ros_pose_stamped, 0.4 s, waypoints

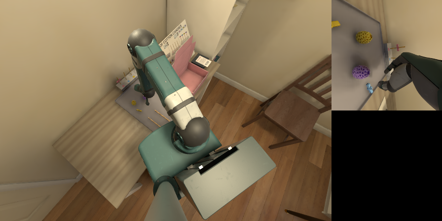R 574 11 76, 37 -44 -82, 76 65 0, 16, tips 15 25 124, 15 69 125, 6 44 74. Base. Head -30 66. Camera -8 143 944, 36 -20 -91, -49 -87 0
pose: {position: {x: 0.5735, y: 0.0107, z: 0.0759}, orientation: {x: 0.399, y: 0.866, z: -0.128, w: 0.273}}
gripper: {position: 0.0161}
thumb: {thumb_x: 0.0153, thumb_y: 0.0252, thumb_z: 0.1242}
index: {index_x: 0.0152, index_y: 0.0688, index_z: 0.1254}
middle: {middle_x: 0.0061, middle_y: 0.0439, middle_z: 0.0736}
base: {forward: 0.0000, left: 0.0000, turn_left: 0.000}
head: {pan: -0.515, tilt: 1.148}

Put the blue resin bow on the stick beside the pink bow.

pose: {position: {x: 0.5723, y: -0.0150, z: 0.0533}, orientation: {x: 0.421, y: 0.855, z: -0.132, w: 0.271}}
thumb: {thumb_x: 0.0152, thumb_y: 0.0244, thumb_z: 0.1239}
index: {index_x: 0.0151, index_y: 0.0680, index_z: 0.1254}
middle: {middle_x: 0.0060, middle_y: 0.0440, middle_z: 0.0739}
